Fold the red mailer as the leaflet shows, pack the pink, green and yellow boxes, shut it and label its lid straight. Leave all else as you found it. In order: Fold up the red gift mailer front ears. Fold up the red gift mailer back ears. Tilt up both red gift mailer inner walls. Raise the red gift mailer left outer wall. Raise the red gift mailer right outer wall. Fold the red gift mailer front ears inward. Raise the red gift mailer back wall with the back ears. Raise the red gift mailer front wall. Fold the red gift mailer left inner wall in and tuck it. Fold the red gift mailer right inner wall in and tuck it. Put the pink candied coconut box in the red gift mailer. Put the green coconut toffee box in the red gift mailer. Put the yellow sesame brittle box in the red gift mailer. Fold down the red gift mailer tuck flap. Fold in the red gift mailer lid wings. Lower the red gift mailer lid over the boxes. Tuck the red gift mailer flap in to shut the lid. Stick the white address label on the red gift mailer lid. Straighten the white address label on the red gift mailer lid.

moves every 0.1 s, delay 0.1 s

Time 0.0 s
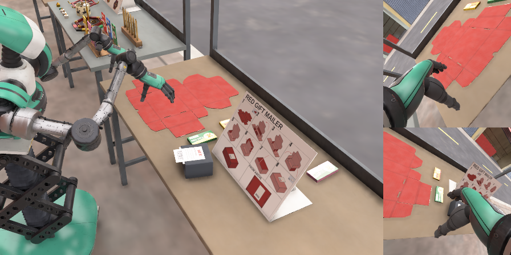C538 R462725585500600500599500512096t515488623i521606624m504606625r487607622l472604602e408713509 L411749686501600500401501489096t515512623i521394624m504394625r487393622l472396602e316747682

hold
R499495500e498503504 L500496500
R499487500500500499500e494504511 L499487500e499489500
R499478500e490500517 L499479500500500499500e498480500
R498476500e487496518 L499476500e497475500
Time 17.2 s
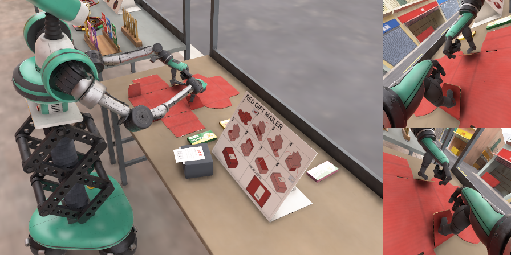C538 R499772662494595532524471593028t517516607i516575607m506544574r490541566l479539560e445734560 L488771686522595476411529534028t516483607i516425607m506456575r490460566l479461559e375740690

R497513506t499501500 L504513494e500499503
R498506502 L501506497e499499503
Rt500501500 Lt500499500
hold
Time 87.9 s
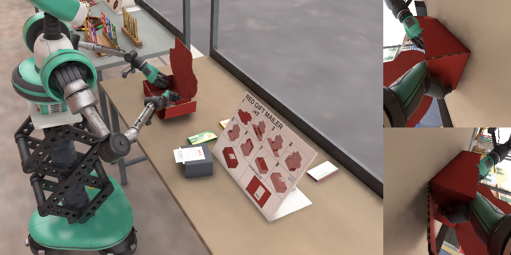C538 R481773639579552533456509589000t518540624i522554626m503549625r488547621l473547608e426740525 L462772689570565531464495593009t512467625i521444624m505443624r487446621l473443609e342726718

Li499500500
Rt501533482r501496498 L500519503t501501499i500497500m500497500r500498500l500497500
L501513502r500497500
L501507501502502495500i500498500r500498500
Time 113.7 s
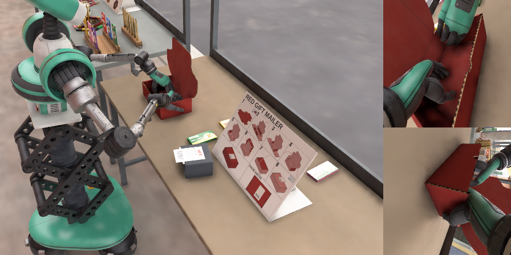C538 R483773634574563523462510592004t513537623i520556624m504556624r488555621l472558609e433733522 L462776666502600501407502536045t515483624i521423625m504423625r487421621l473420609e360739702

R505509500499501496500 Lt501501501m500499500
Rr501496498 Lm500499501
R505508500501500497500 Lt502499501i501499500
hold
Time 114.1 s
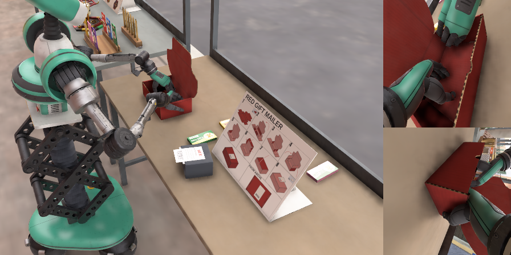C538 R484773634575562521464513592004t514538623i520557624m504556624r488555621l472557609e432735524 L462776666502600501407501536047t515485624i521425625m504422625r487421621l473420609e361739702

Li501498500
hold
Li500498500
R505511500t504527488i500489496m501494498r500498499
R505514500t504523490i500491497m501495498 Lt502499501
R505517499t504520492i500493498m500496499
R505520499t503518493i500494498m500497499r500499500
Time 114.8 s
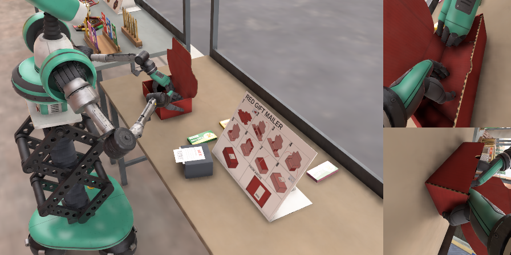C538 R484773634575562521464513592004t514538623i520557624m504556624r488555621l472557609e432735523 L462776666502600501407501536047t515484624i521422625m504422625r487421621l473420609e361739702

R505521499t503517494i500495498
Rt503516495m500498499
Rt504515495i500496499
Rt504515495 Lm500501499
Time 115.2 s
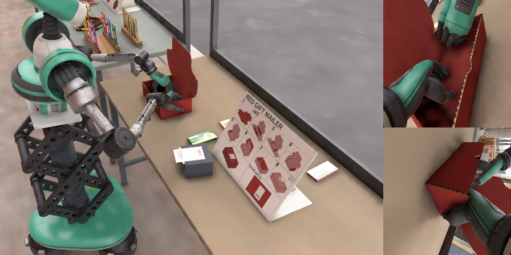C538 R483774634575563521463512592005t513537624i520557624m504556624r488555621l472557609e432734524 L462776666502600501407501536046t515483625i521422625m504422625r487421621l473420609e361739702

hold
Rt504514496i500496499 Lt503501501
Lm500499500
Rt504513496i500497499m500498500 Lm500499501
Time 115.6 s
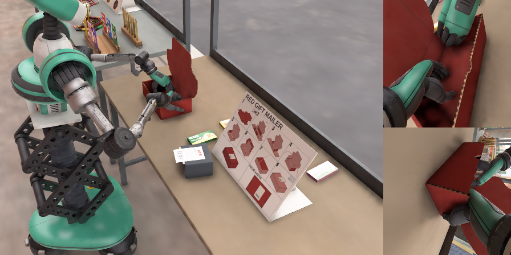C538 R483774634575563521463513592005t513537624i520557624m504557624r488555621l472557609e432735524 L462776666501600501407501536046t515483625i521422625m504423625r487421621l473420609e361739702

R506519498501499497500t504511497i500498500m500499500
R506519498503497497500t503510497i500499500
R506519498504496498500t503509498 Lt503502501
R506519497504495498500
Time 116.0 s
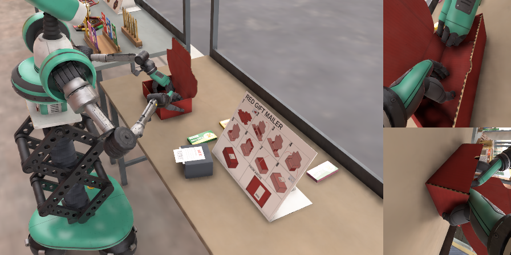C538 R483774635574563524461511592007t513535624i520557625m504556624r488555621l472557609e433734523 L462776666501600501407501536046t515483625i521422625m504422625r487421621l473420609e361739702

Rt503510498i500501500m500501500
Rt503510497 Lt502503500
R507519496
hold
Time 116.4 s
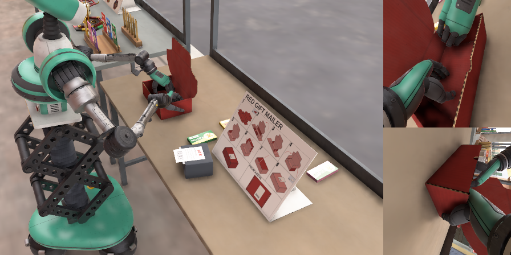C538 R483774635573564525460510591008t513534625i520557624m504557624r488554621l472557609e434733522 L462776666502600501407501536046t515483624i521422625m504422625r487421621l473420609e361739702

Lt502503501
R507519497503496498500
Rt502507498i500501500m500501500r500502500l500502500 Lt502504501
R507519496t502502499i501503500m500503500r500505500l500505500 Li499500500
Rt502499500i501504501m500505501r500508500l500507500
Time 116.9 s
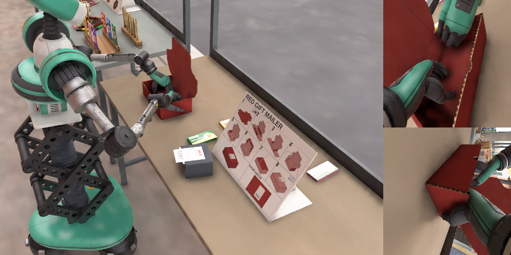C538 R483774635573564525461509591009t513534624i520558624m504557624r488555621l472557609e434733522 L462776666502600501407501536046t515483624i521422625m504422625r487421621l473420609e361739702

Rt502498500l500506500 Lt501504501
Rt502499500i500502501
R507518495t502499500i500501500m500502500r500502501l500502500
R506512496501498497500t502497500i500503500m500503500r500503500l500503500 Li500500501
